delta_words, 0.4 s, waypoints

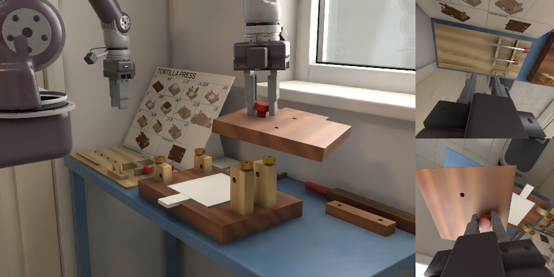R 101 155 862, 3 100 0, -94 3 33, 30. L -252 218 1311, -1 100 0, 59 0 -81, 36. Base. Camera 409, 0 24 97, 100 1 0

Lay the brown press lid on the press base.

R left 57 up 1 away 55 ccw 29 tipright 1 close 30 L near 1 tipaway 0 B499500500
